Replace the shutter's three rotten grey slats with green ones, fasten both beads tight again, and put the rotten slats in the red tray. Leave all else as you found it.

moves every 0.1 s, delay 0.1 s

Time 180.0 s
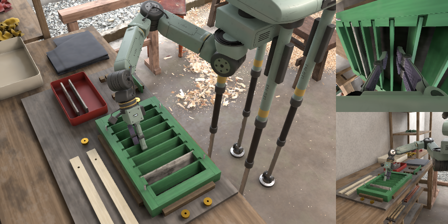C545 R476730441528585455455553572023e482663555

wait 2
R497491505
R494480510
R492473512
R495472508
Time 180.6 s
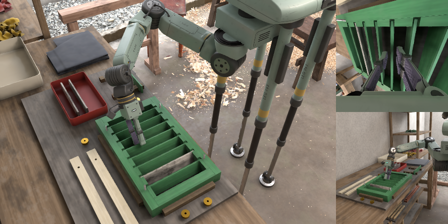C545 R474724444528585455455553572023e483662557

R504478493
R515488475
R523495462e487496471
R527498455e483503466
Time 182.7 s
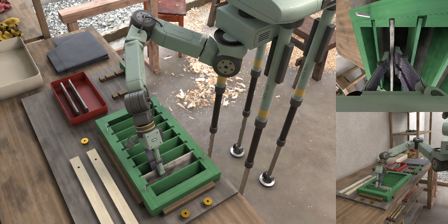C545 R493729413528585455455553572008e474660530

hold
hold
hold
R498493504
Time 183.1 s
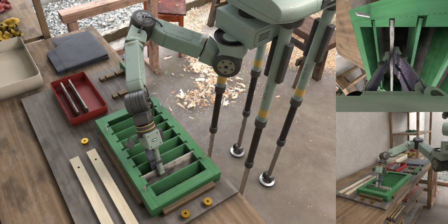C545 R493729413528585455455553572007e474660530

R495484508
R492474514
R490469516
R491467514501499500500e505496514
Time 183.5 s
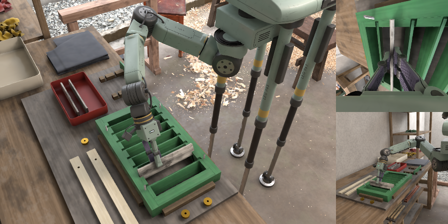C545 R490721418528585455455553572007e476658534

R491467512501498501500e501505511
R486472518500494504500e502506513
R478477526500489508500e505502517
R471484534501484511500e505503517
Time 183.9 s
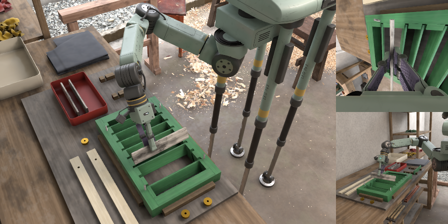C545 R485708425527586457448551569007e478658540

R468492538502482512500
R466497541502481512500
R466500542502480512500
R466501541503480511500
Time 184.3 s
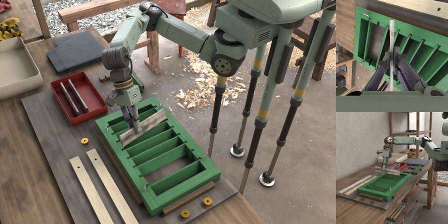C545 R471705442522591464424539553007e480660549

R464502542503479511500
R465501542503479511500
R466501541504480510500
R465501541504479510500
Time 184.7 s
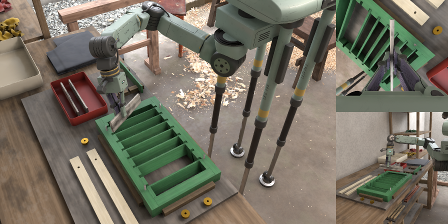C545 R456705460516595474407523527007e482664556

R466501540504479509500e506496508
R466501541505479509500e507493508
R465500542505479509500
R465501542505479507500
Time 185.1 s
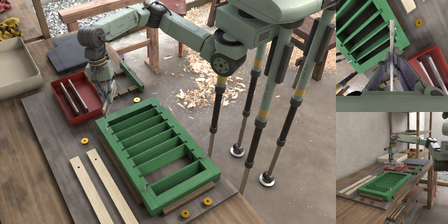C545 R441705477510598483400510498007e485663560

R465501541505479507500
R466502540506479507500
R466504541506478506500
R469511537506480505500
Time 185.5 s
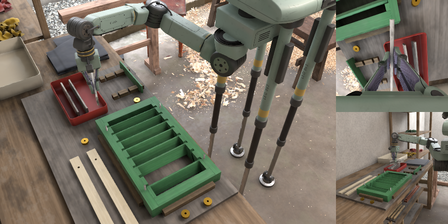C545 R428705493505600492404502471007e486664562

R473516533505483505500
R482518521504489503500
R491516509502495502500
R497511502501498501500
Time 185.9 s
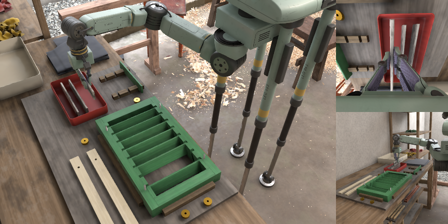C545 R416712507500600499414500448007e485667563

hold
hold
hold
hold
R500511500
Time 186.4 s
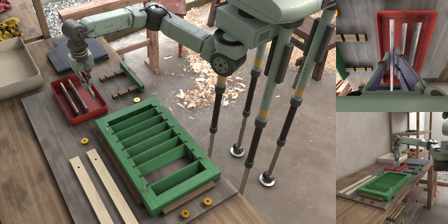C545 R416714507500600500415499447007e485668563

R500522500
R499531500
R499533500
R500525500
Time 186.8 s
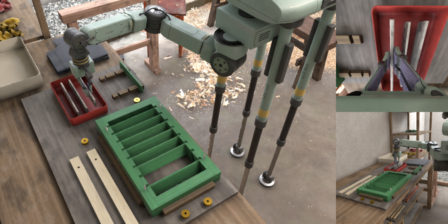C545 R416724507500600500415500447007e485672564

R501516500
R501507499
R500502499
hold
hold
